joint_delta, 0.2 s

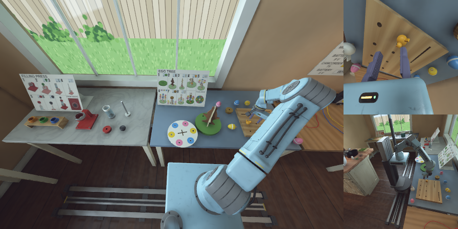R joints 46 56 15 83 -38 56 13, 517 -373 104, -10 -3 -99, 75 65 -9, 42. Torso joints 577. Base. Head 2 53. Camera 14 187 776, 61 2 -80, 4 -100 0

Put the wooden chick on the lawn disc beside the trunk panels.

R548504540495559487560500 B500500500 E500500
